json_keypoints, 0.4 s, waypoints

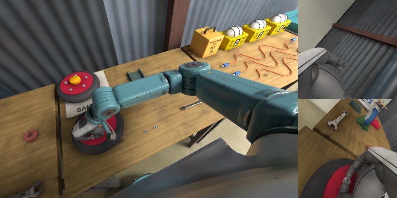R 374 97 54, 0 -2 -100, 24 97 -1, 7, tips 17 31 106, 18 61 108, 6 44 63. L 434 438 631, 100 -9 2, -8 -96 -26, 96, tips 15 12 123, 21 -106 124, 4 -106 125. Base. Head -25 54. Camera 134 -31 534, 53 -25 -81, -42 -91 0
{"right": {"points": [374.0, 99.3, 173.6, 370.6, 84.4, 53.8, 377.1, 110.6, 53.4], "thumb": [17.3, 30.9, 106.3], "index": [18.1, 61.4, 108.5], "middle": [6.5, 44.4, 62.9]}, "left": {"points": [314.5, 448.5, 628.3, 429.6, 382.3, 616.2, 438.5, 494.0, 646.1], "thumb": [15.1, 11.9, 123.1], "index": [21.2, -105.6, 124.3], "middle": [4.1, -106.2, 125.3]}, "base": [0.0, 0.0, 0.000], "head": [-0.438, 0.941]}

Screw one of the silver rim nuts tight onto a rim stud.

{"right": {"points": [374.6, 99.1, 175.7, 376.8, 89.7, 55.7, 371.6, 109.0, 55.7], "thumb": [17.3, 36.1, 106.1], "index": [18.2, 57.4, 107.4], "middle": [6.5, 43.4, 73.9]}, "left": {"points": [314.5, 448.6, 628.2, 429.5, 382.4, 616.0, 438.5, 494.1, 645.9]}, "base": [-0.1, -0.1, 0.000]}
